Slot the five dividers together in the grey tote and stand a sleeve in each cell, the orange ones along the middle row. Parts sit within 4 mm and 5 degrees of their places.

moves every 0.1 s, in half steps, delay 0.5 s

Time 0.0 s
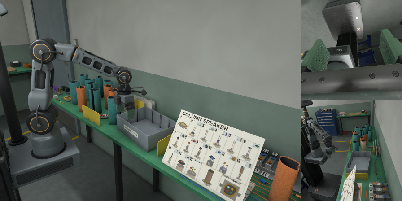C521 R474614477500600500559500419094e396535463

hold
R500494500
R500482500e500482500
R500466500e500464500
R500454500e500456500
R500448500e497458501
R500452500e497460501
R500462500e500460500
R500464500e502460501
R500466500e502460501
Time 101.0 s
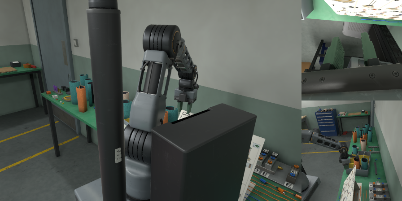C521 R546609477499600500589501454034e514519409

B513500504
B522500508
B530500511
B538501514
B546501516
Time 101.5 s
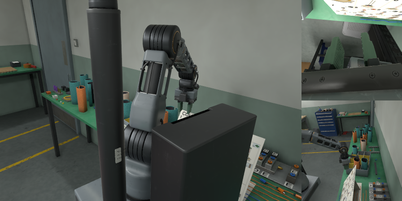C521 R546609477499600500589501455034e514519409

B553501517
B558501518
B562501521
R497500500 B565501522
B567501523
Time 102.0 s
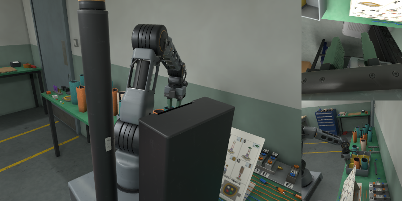C521 R532608491499600500591501458034e504519420

B569502524
B569502524
B567502522
R501500499 B564501520
B560501520
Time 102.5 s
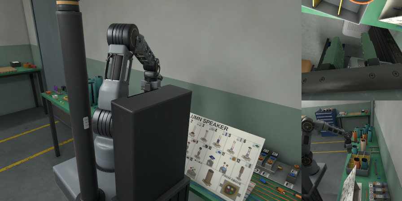C521 R501609518499600500594501465034e480519444

B556501519
B550501518
B542501514
B535501511
B527500508
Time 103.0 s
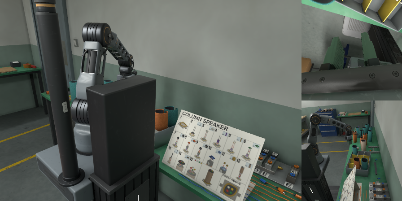C521 R464609544499600500596500474034e449519469

B518500505
B509500503
B505500500
B508500494
B517500487
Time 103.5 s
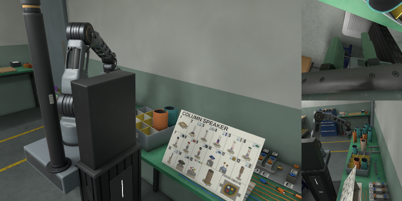C521 R438609560500600500598500480034e426519485

B528500479
R499500501 B536499472
B543499465
R503500500 B550498462
B557498458
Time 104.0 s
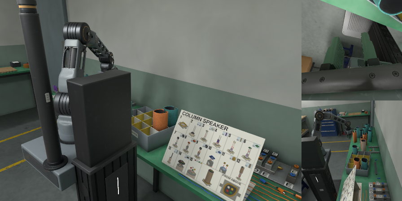C521 R435609563499600500598501479034e421519489

B561497454
B565497452
B567497451
B568497451
B568497450
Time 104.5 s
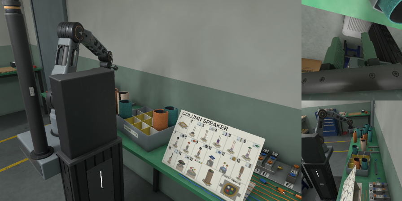C521 R430608577499600500595501468034e409519503

B566497451
B564497453
B560497456
B555497461
B549498466
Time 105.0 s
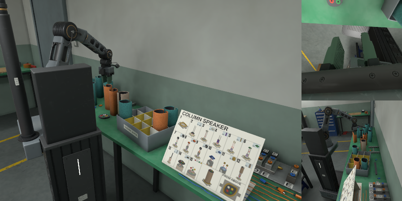C521 R426609599499600500587500450034e392519529

R500500500 B542498472
B534499477
B525499482
B516499489
B507499495
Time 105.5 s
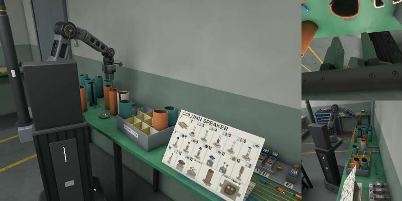C521 R427609619499600500577500436034e381519557

hold
hold
hold
hold
R498518506 B500500500
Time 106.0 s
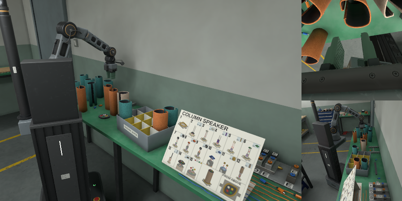C521 R428609628499600500572500431034e377519572

R499542512
R498574522
R496598528
R499600520
R499590510500500500466
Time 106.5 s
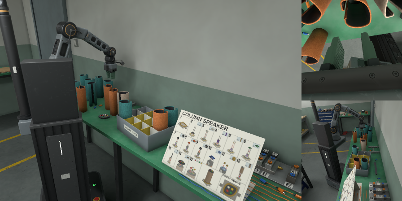C521 R428609628499600500572501431034e377519572

R499568502
R498548499
R500524500
hold
hold
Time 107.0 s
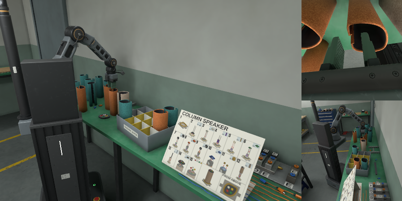C521 R427632633499600500572500431034e384526583

hold
hold
hold
R500484500
R500464500
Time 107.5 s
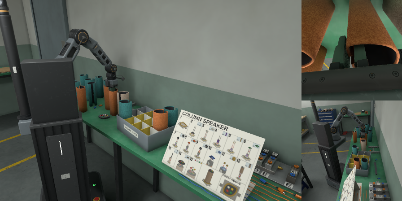C521 R427640633499600500572500431007e389530588

R502434501500508500500
R503408503500518500500
R509390505500536500500
R513380506500554500500
R517380505498564499500
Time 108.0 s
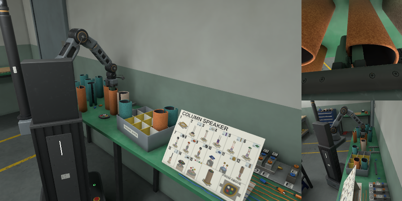C521 R427638633499600500572500431006e388529587

R520382503498568499500
R518390501500564500500
R518400496501558498500
R524422488501548498500
R536442475500542500500
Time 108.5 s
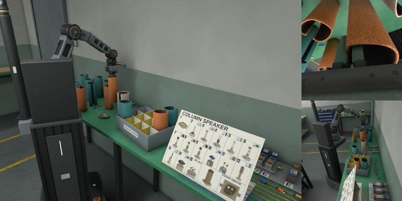C521 R429610634499600500546501411006e381522578

R551466456499542502500
R564484441500546500500
R576498427498554499500
R584504419498558499500
R586510413500558500500
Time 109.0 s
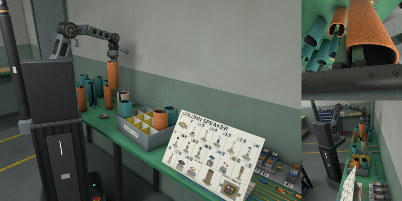C521 R435584633499600500493500400006e378520572

R584510411501554498500
R581510414499544498500
R576510419498532499500
R559508437498516499500
R536504460
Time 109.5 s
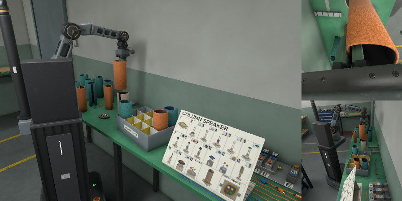C521 R456581614499600500446500416006e384521569

R515502481500500500500
hold
hold
hold
hold
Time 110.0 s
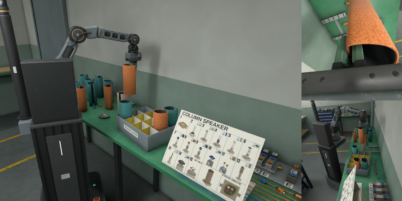C521 R475584594499600500423500436006e395525565

hold
R506514491
R515532481
R528560466
R536582458
R535596456500502500500
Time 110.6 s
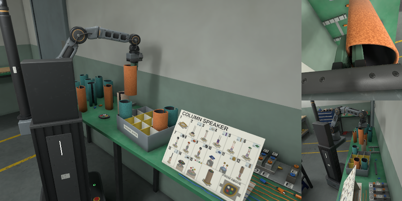C521 R476584592499600501423500436006e396526564

R528596464
R516586479
R506580493
R500588500
R498600499
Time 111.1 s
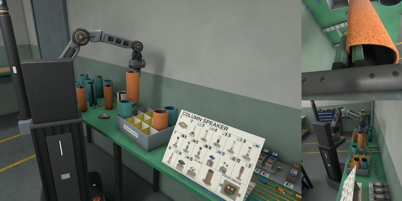C521 R482597586499600501423500436006e402529563

R500592500
R500574500
R498546501
R498522501501500498514
R500506500
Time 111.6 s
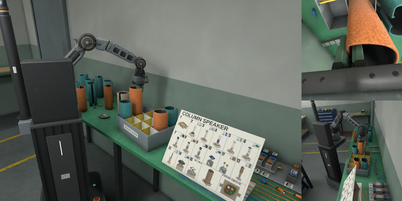C521 R486622580499600501422500437006e411536563

hold
hold
hold
hold
R498482499
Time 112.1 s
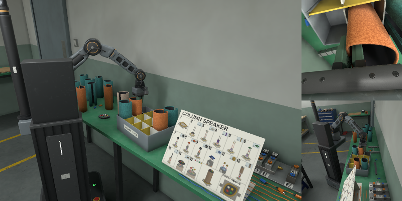C521 R485639580500600501422500437006e416542564

R500456500500500500514
R497432503500498500500
R494424507500494500500
R483430516500488500500
R472444526499480502500
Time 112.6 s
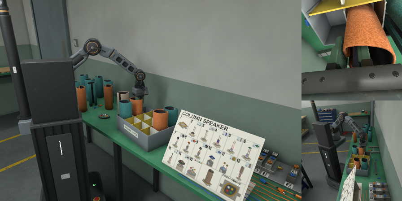C521 R485639580500600501422500437020e416542564

R460458539499464502500
R451470551500450500500
R443480557500438500500
R438488560500430500500
R438494562500428500500
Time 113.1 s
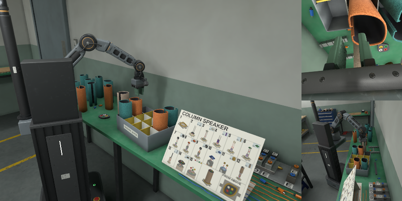C521 R484623582500600501426501433029e410535564

R435498563500428500500
R435502563500428500500
R437502564499426502500
R437502564499426502500
R437502564502428501500
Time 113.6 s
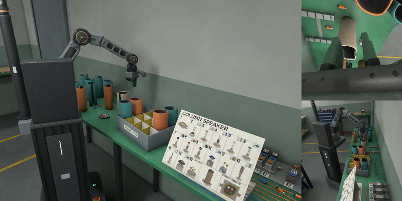C521 R470615596500600500467500406034e399528567

R435502563502428501500
R437502564500426500500
R437502566500426500500
R435504565499428502500
R431504570499436502500
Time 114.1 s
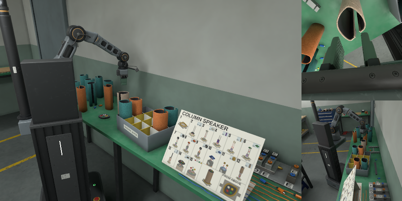C521 R452615613500600500536500407034e390524572

R431504572502450501500
R442502559502470501500
R461500537500488500500
R481500518
hold
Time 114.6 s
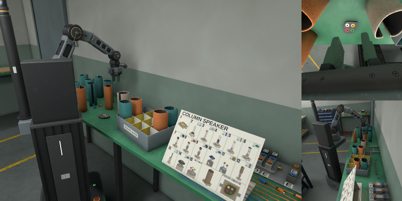C521 R434616631500600500588500452034e383523578

R500500500501500502500
R502500501
R502500501500500500500
R500500500
R499502502
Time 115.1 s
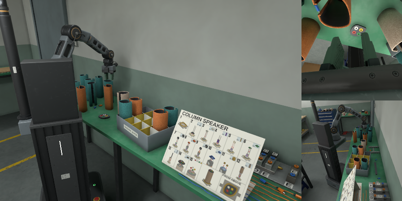C521 R421616644500600500597500476034e379524583

R502512507
R504528516
R507554527
R508574531
R505576520
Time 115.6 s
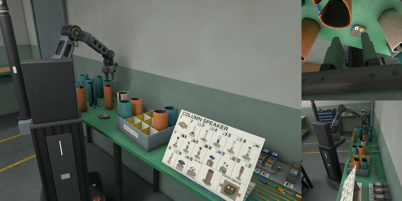C521 R421616644499600500597501477034e379524583

R502568507500502500466
R500554500
R500538500
R500520500
hold
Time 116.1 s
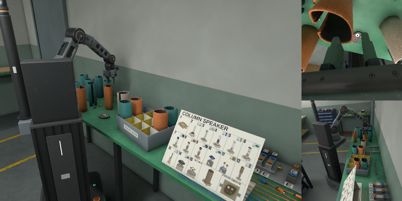C521 R422627649499600500597501476034e384530591

hold
hold
hold
hold
R500484500
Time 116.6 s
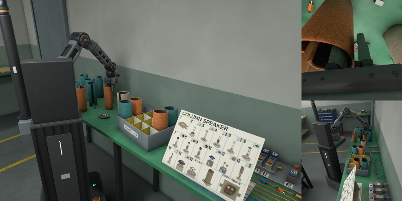C521 R422641650499600500597501476016e387535596

R501464498
R502434494500504500500
R503410490500510500500
R504400485500520500500
R508402477500528500500
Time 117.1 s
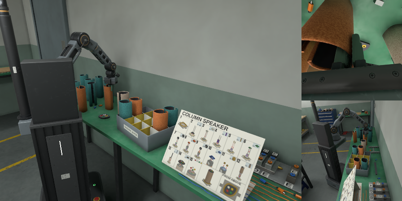C521 R422640650499600500597501476007e387535596

R513406468500538500500
R515408461500544500500
R521414452500548500500
R525422447500548500500
R531432440500548500500
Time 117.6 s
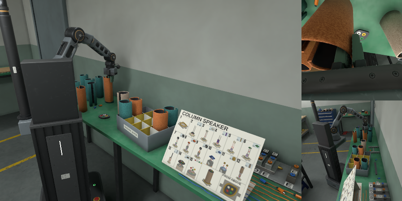C521 R423619648500600500594500465007e383528588

R534440435500550500500
R538448429500550500500
R543456425498550499500
R547468419498552499500
R550476416500554500500
